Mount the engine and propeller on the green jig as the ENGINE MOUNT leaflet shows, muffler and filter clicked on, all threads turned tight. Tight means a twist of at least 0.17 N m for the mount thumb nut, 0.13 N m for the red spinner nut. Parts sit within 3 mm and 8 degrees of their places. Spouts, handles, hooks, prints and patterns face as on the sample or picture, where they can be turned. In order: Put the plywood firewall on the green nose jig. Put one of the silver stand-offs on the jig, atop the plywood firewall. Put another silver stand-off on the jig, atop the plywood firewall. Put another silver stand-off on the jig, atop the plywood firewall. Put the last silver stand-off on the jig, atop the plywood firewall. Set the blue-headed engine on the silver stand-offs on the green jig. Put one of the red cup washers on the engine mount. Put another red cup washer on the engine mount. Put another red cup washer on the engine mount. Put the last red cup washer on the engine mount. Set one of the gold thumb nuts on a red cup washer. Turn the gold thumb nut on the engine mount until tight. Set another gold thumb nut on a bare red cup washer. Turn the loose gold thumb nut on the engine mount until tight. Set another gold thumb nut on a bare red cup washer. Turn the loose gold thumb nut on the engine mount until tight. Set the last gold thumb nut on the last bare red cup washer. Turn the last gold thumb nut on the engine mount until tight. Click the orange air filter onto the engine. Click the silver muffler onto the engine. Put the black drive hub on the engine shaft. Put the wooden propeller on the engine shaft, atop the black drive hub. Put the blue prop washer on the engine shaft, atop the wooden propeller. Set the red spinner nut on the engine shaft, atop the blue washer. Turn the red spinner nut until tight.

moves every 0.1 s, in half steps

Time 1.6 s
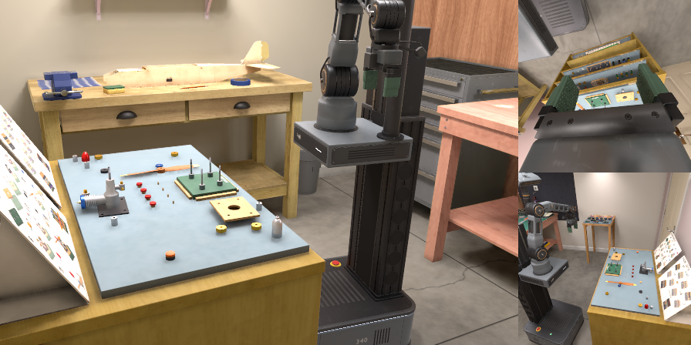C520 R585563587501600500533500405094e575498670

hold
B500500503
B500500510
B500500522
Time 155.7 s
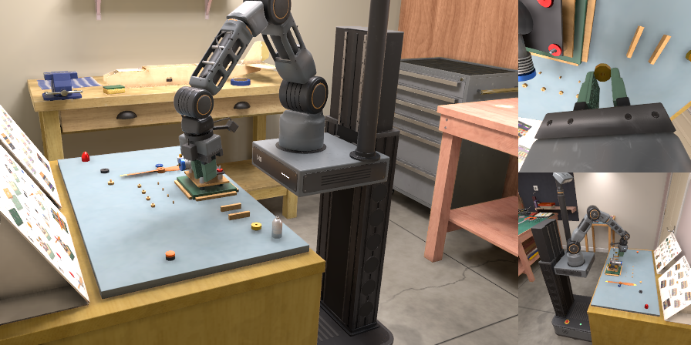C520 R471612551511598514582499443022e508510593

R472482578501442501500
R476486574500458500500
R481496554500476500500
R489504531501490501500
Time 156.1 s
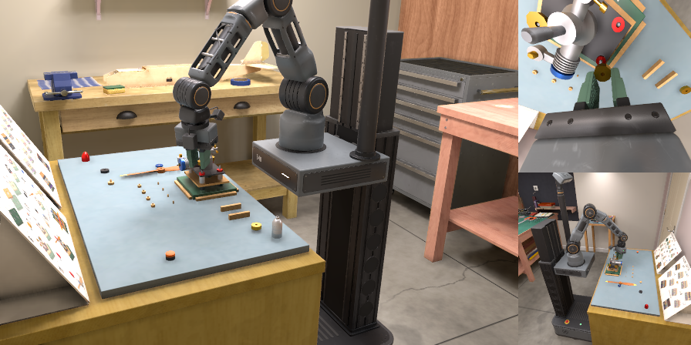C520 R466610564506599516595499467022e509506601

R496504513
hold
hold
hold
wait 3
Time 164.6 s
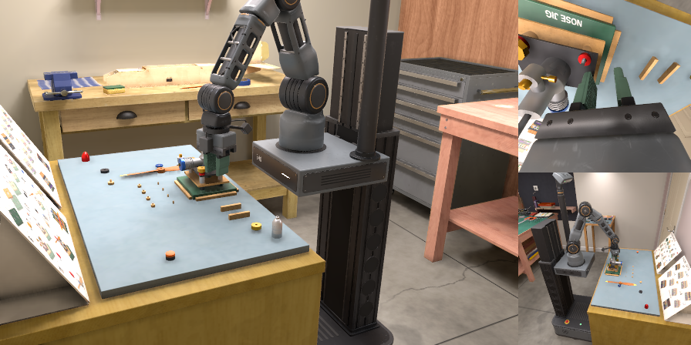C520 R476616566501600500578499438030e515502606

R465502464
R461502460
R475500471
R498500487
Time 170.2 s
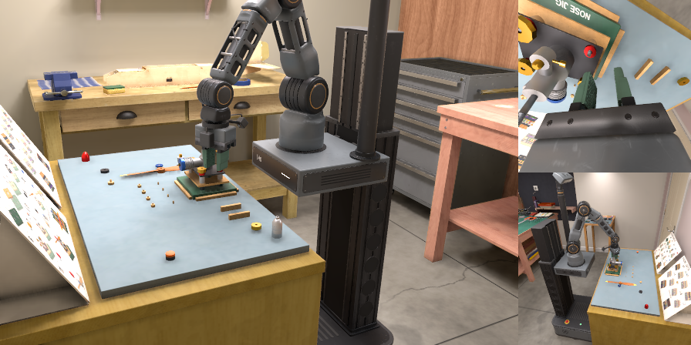C520 R475612566500600500589499454031e516501608

R463494501500438500500
R462502499500442500500
R463510501500454500500
R473514502500472500500
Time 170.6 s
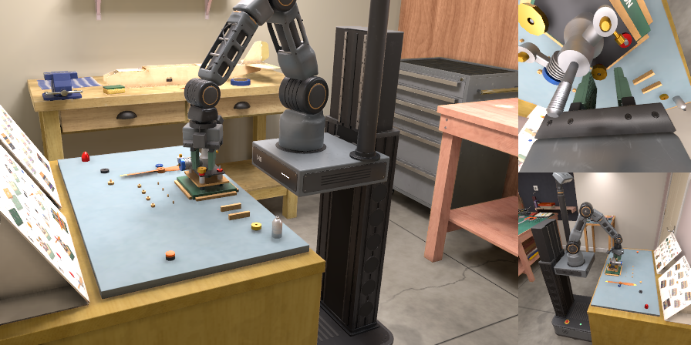C520 R467613566501600500600499491031e512502607

R486518500501488501500
R499516499501496501469
hold
hold
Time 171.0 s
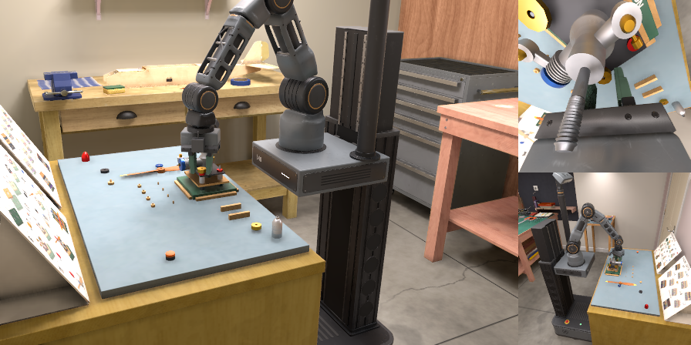C520 R466616566500600500600500494031e510504605

hold
hold
hold
hold
hold
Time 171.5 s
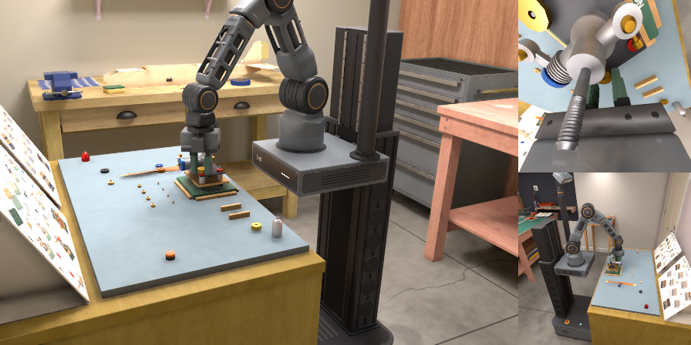C520 R466616566500600500600500494023e510504605

R500500500500512500500
R499500501500532500500
R496500501500548500500
R496500501500552500500
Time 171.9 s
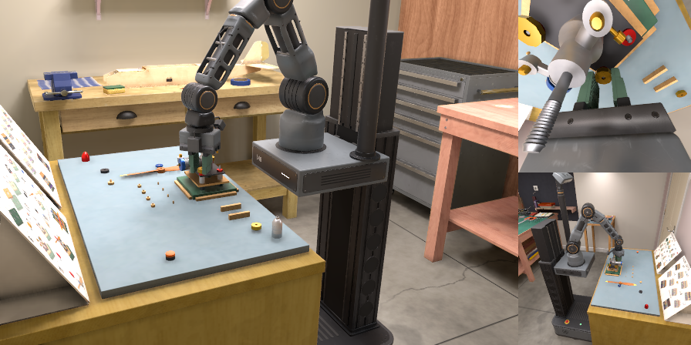C520 R466616566500600500595500469023e510504605

R497500503500552500500
R497500503500552500500
R497500503499552499500
R497500503500552500500
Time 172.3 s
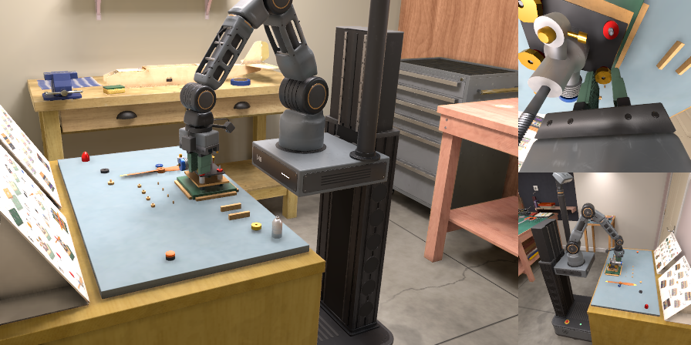C520 R465616567501600500577500436023e509504605

R499500501500552500500
R499500501500554500500
R500500503500542500500
R500500500500522500500
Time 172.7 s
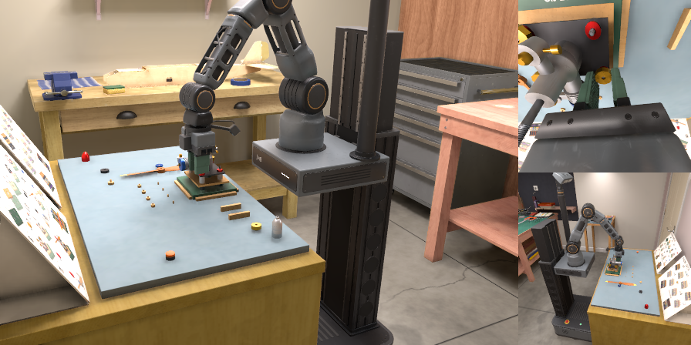C520 R465616567501600500554500416023e509504605

hold
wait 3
R500500500500502500510
R500500500500502500508
hold
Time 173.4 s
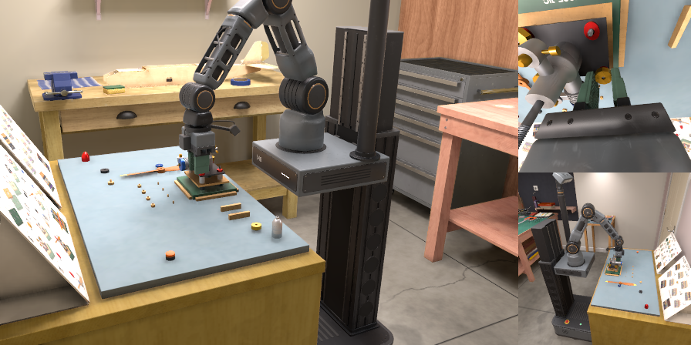C520 R465616567501600500553500415023e509504605

hold
hold
hold
R500494500
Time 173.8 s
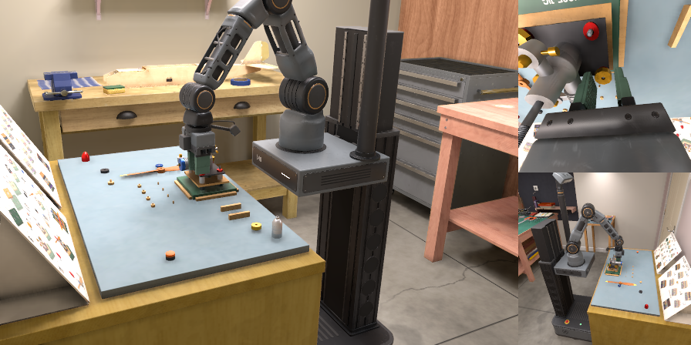C520 R465616567501600500552500415031e509504605

R501482499
R514476483500498500508
R533482457500492500500
R550492434501484499500
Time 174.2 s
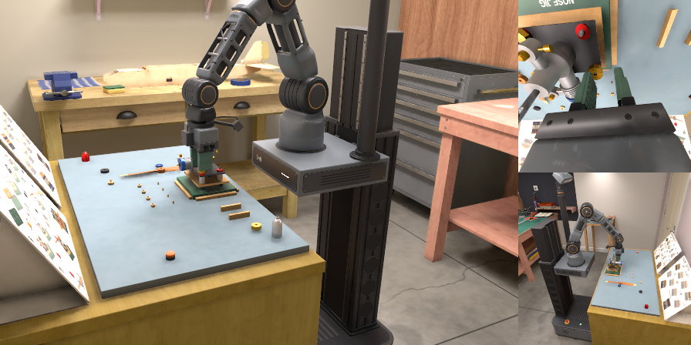C520 R468612563501600500555500416031e512503605

R559502424503478494500
R564508420504468493500
R566508417507458493500
R566508417507452493500
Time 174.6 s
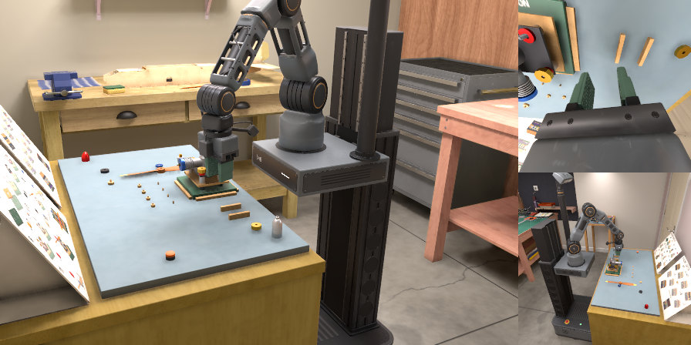C520 R482613546504600505572500431039e515506596

R565510415508448491500
R565512415510448493500
R562514415508452494500
R557522424507462496500
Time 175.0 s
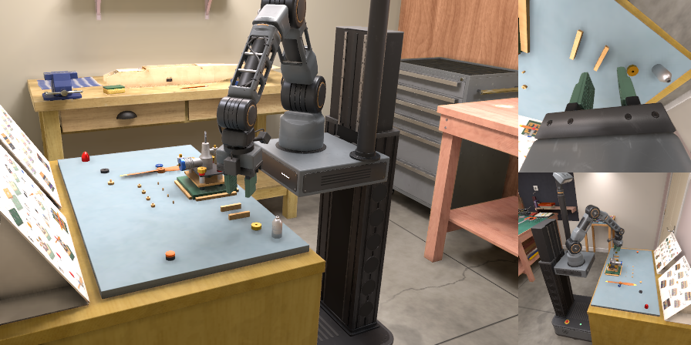C520 R497615528505599514593500463039e518513583

R547536434506472497500
R532542453501484499500
R517536477500492500500
R506522494
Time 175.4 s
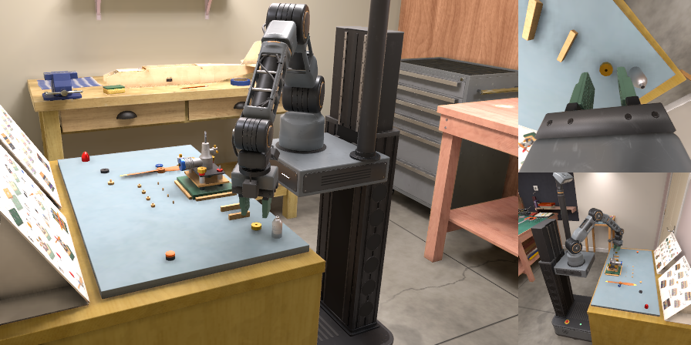C520 R505623517504598517597500477039e521521573

R500510500
hold
hold
hold
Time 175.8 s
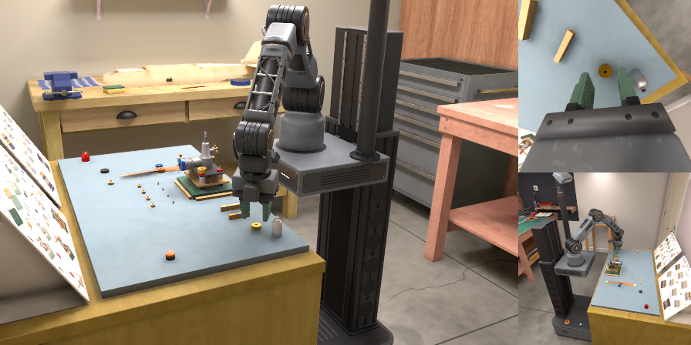C520 R505624517504598517597500477039e521521573

hold
R500508500
R500518500
R500528500
R500532500
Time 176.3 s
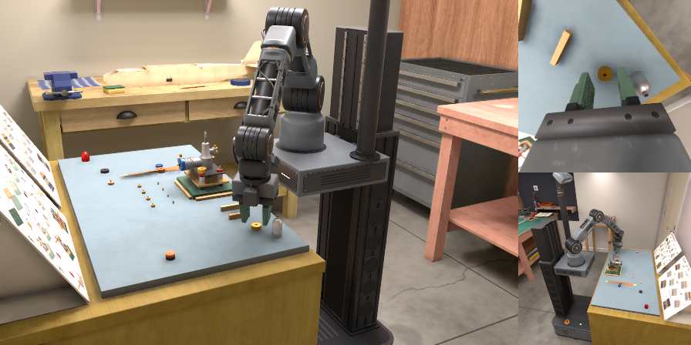C520 R505628517504598517597500477039e520523571

R500526500
R499516501
R499506501
R500502500
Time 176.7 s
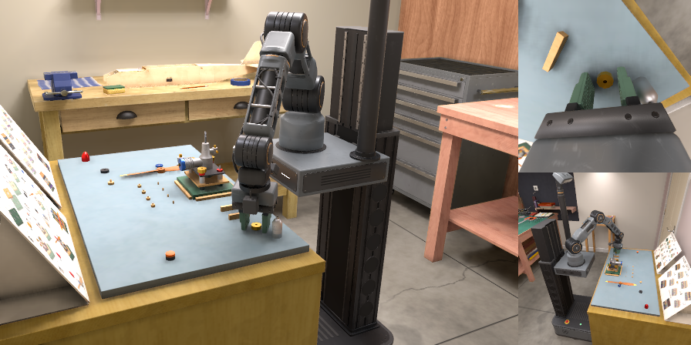C520 R505632518504598517597500477039e520525570

hold
R500500500500500500461
hold
hold
hold
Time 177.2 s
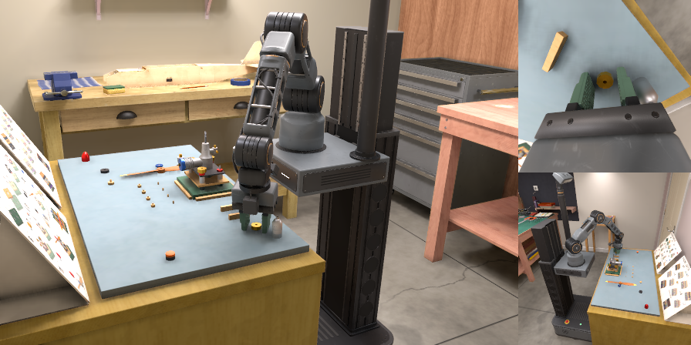C520 R505632517504598517597500477034e520525570

hold
hold
hold
hold
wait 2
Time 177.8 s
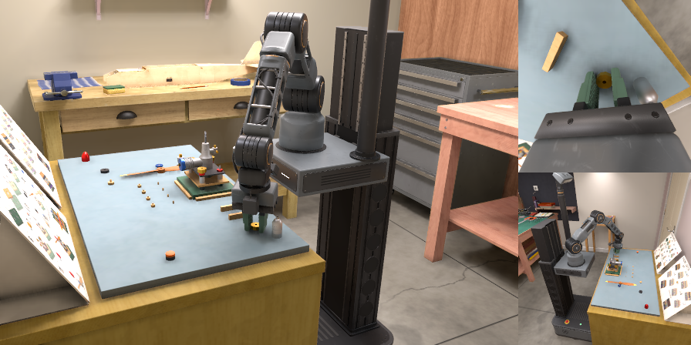C520 R505632517504598517597500477023e520525570

R500488500
R499472504500498500500
R493452519500492500500
R487440537501486499500
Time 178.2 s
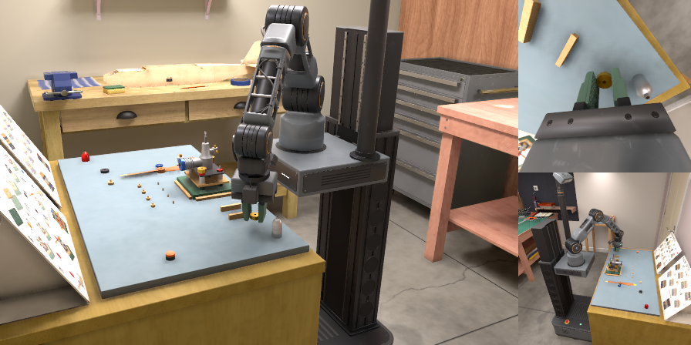C520 R504624520503598517598500481023e520521573

R477442561501472499500
R468454580500456500500
R462468591500444500500
R459478597500438500500
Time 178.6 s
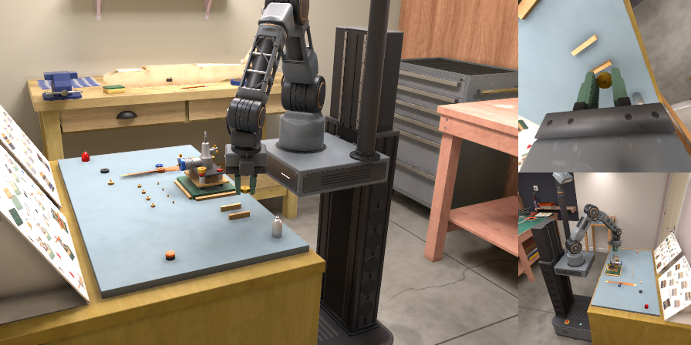C520 R496615537498599517599499515023e520510586

R461482598501436501500
R461482598501438501500
R461482596501448501500
R461484596501456501500
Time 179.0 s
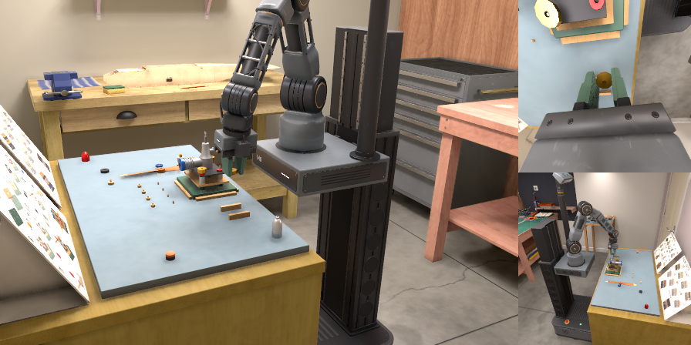C520 R487611558491599514584500554023e521502601

R465486588503468500500
R469490578501480499500
R478498554500488500500
R488506533
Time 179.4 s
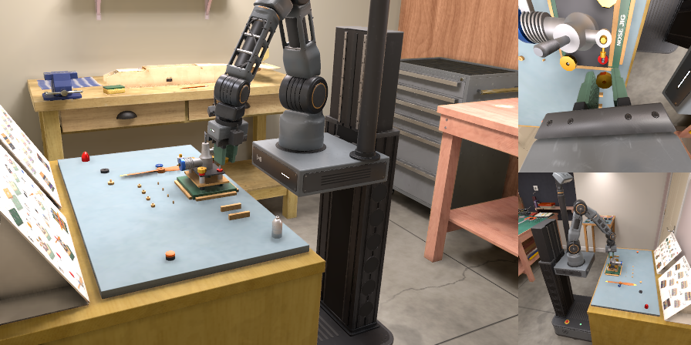C520 R481610573489599513575500566023e523498611

R495506514
hold
hold
hold
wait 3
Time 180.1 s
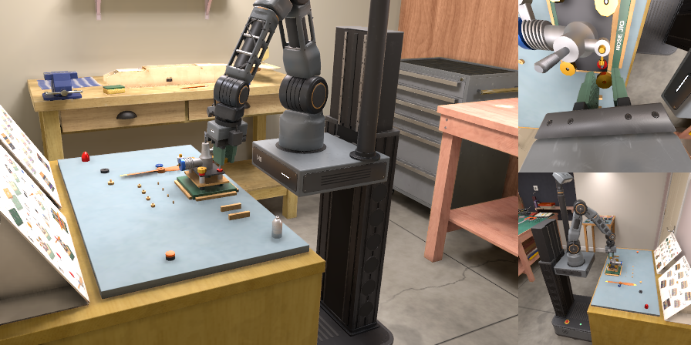C520 R480611574489598513575500566023e522498612

R494502503
R489504509
R486506512
R490506510
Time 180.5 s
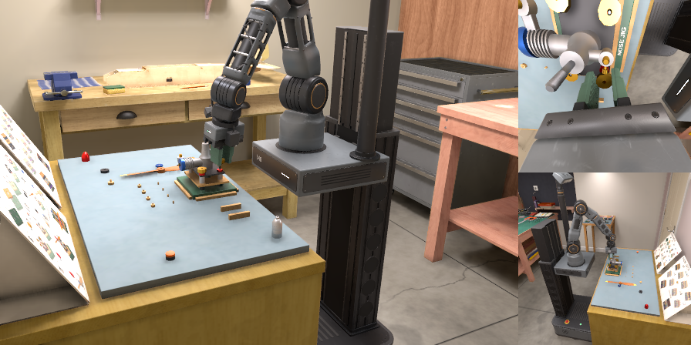C520 R478612576489599513575500566023e521499611

R494508506
R499508501
R500508500
R500510500
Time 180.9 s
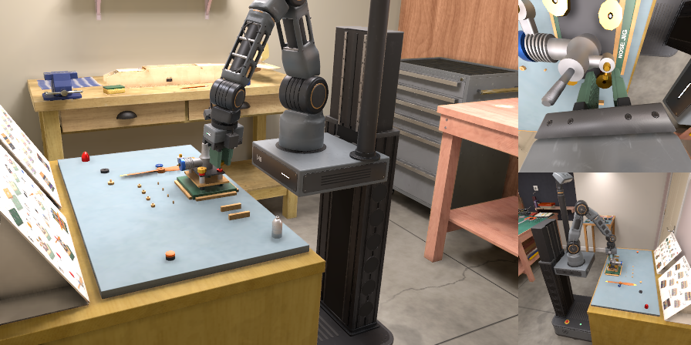C520 R478614576489598513575500566023e520499611

R500512500
R500512500
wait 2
R500504500500500500510
R500504500500500500508
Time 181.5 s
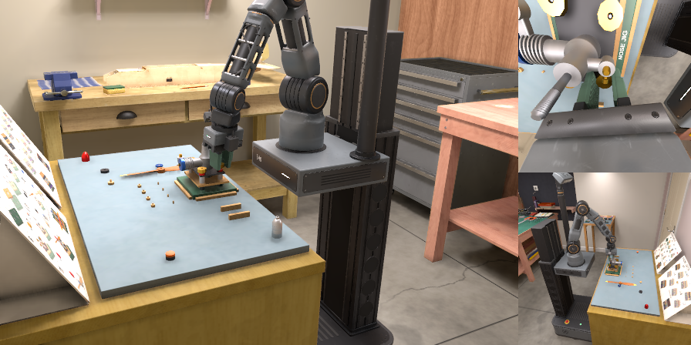C520 R478615576489598513575500566023e519500609

hold
hold
hold
hold
R500498500
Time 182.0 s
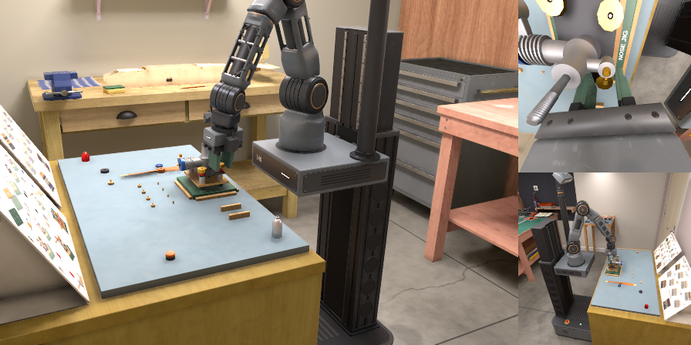C520 R478616576489598513575500566031e519500609

R500490500
R501478501500502500500
R509458508499506499500
R517442517497512497500
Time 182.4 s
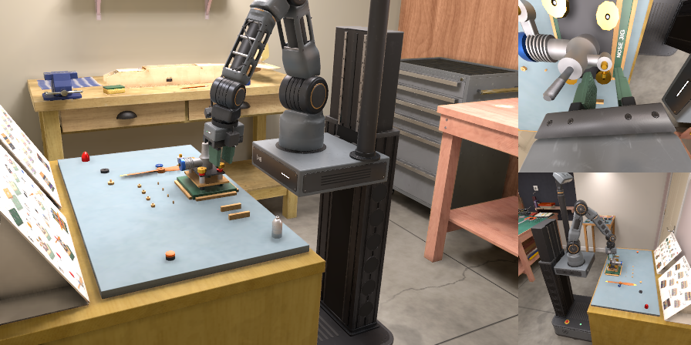C520 R478611577489599513577500564031e522498613

R532436528493526496500
R540448536487540493500
R534492528484552490500
R522538515483556492500
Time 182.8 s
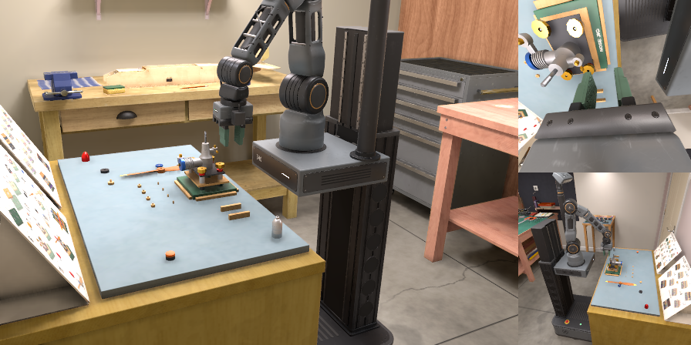C520 R486601583497600506591500541031e533495625

R509564505489542495500
R503566503494522497500
R500552500497510500500
R499530499
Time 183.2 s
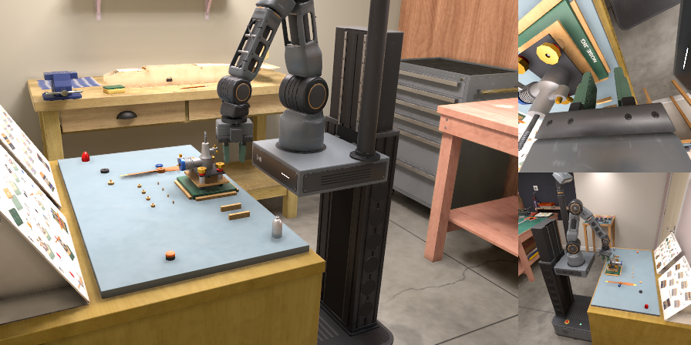C520 R487615584500600501598500520031e525497618

R494512497
R489504492499500499500
R494500475
R502500458
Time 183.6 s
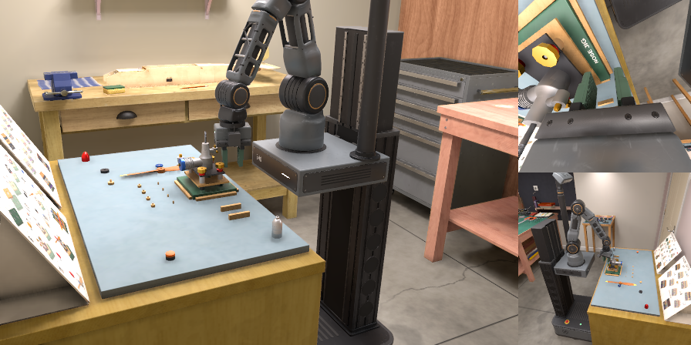C520 R486616582501600500598499520031e522498616

R503500445
R505498449
R507498476
R507498507
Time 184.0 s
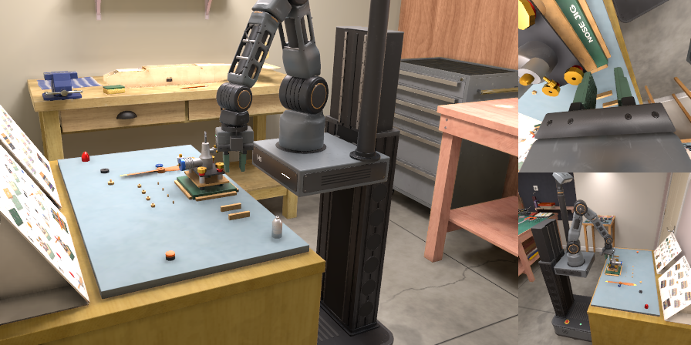C520 R488616573501600500598499520031e522498612

R501500545
R490500568
R484500546
R486500509
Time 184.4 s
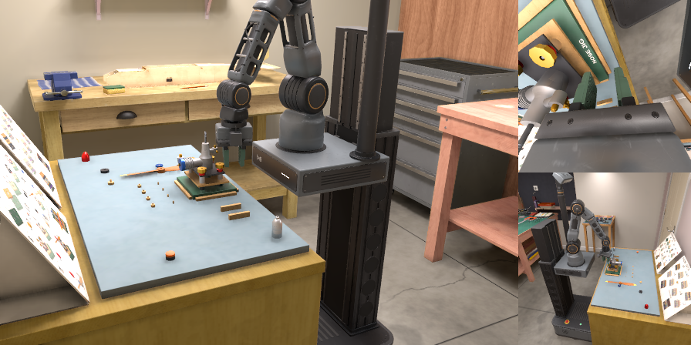C520 R486616583501600499598499520031e523497617

R495500476
R502500458
R505500446
R505498449
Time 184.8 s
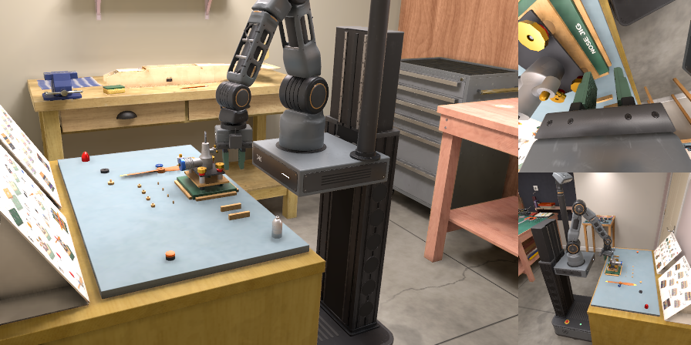C520 R487616576501600500598499520031e522498613

R507498476
R507500507
R501500545
R490500568
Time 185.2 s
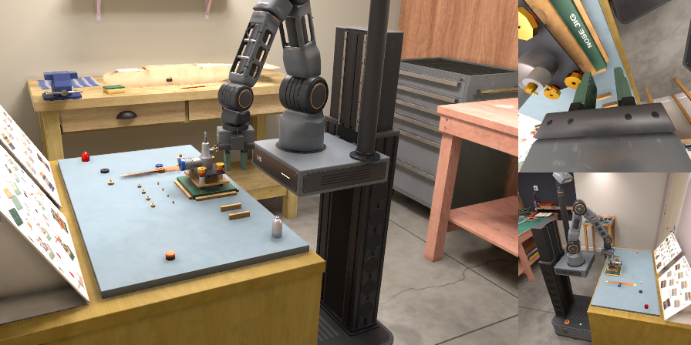C520 R488616577501600500598499520031e523498614

R484498548
R485500510
R494500475
R503500456
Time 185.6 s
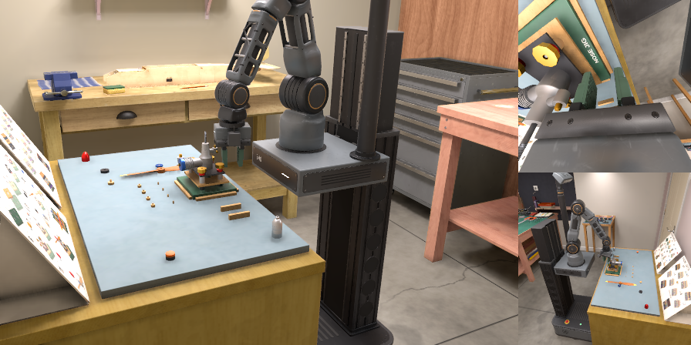C520 R486616582501600500598499520030e522498616

R505500446
R506500450
R505500474
R506500506
